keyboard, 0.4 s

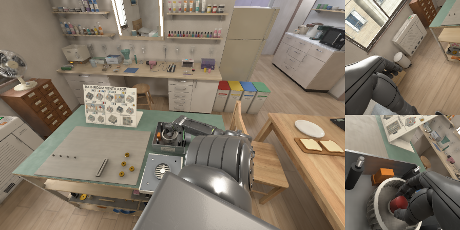R -19 681 564, 0 100 0, -59 0 80, 18, tips 8 24 104, 21 53 105, 5 56 105, -8 34 48, -18 35 43. L -487 336 -297, 0 100 0, 89 0 -46, 81, tips 13 10 103, 18 -89 104, 3 -90 105, -11 -90 102, -24 -88 86. Base. Head -62 42. Camera 757, 0 67 74, 100 0 0

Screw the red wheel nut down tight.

R> a1 e1 x15 thumb 2 0 0 ring 0 1 -1 L> s1
